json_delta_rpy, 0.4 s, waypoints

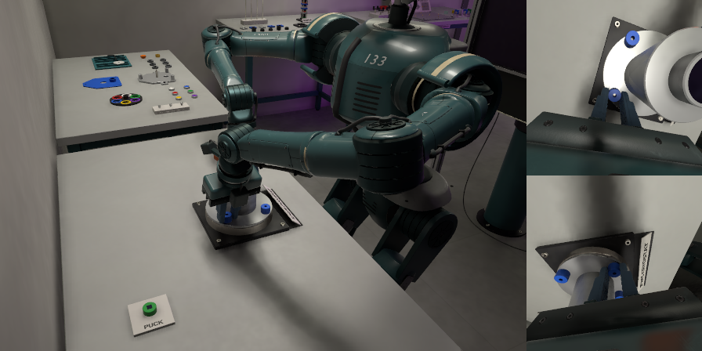R 348 -59 57, -2 29 -96, -100 -9 0, 21. L 440 42 57, 2 -28 -96, -100 -9 1, 21. Base. Camera 676 739 593, -36 -78 -51, -91 40 2

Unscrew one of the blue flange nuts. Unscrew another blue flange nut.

{"right": {"position": {"x": -1.2, "y": 0.3, "z": 0.0}, "rotation": {"roll": 0.4, "pitch": -0.1, "yaw": -37.3}, "grip": 0.33}, "left": {"position": {"x": 2.3, "y": -0.7, "z": 0.0}, "rotation": {"roll": 0.1, "pitch": 0.0, "yaw": -37.4}, "grip": 0.32}}
